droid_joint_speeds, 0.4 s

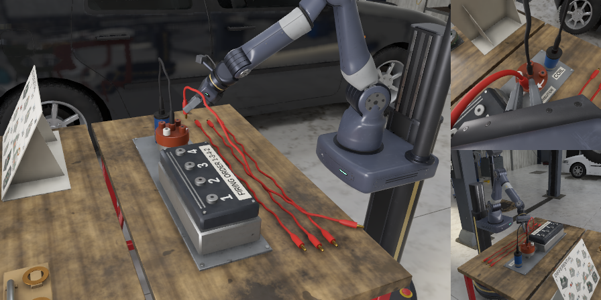R joints 15 31 94 -50 20 58, 588 -205 212, 55 -42 -72, -54 -84 8, 15. Torso joints 508. Base. Camera 1002 1025 779, -36 -80 -49, -92 39 3

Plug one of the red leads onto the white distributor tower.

[0.01, 0.28, -0.38, 0.26, -0.01, -0.12, 1.00, 0.000, 0.000, 0.000, 0.000]
